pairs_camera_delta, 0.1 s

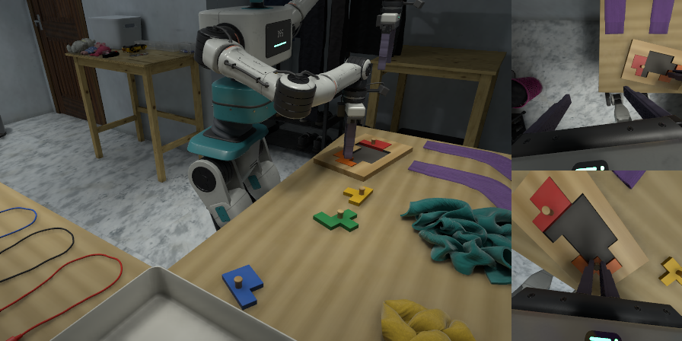R 286 -54 1148, 1 89 45, -8 45 -89, 14. L 463 -386 1327, 2 89 45, -43 41 -80, 128. Base. Camera 504, -1 -89 -45

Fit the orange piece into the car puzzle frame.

R: position x=-1 y=+0 z=+0 rotation rx=+0.0 ry=+0.0 rz=+0.1 grip=+11 | L: position x=+0 y=+0 z=+0 | base forward=+0 left=+0 turn_left=+0.0
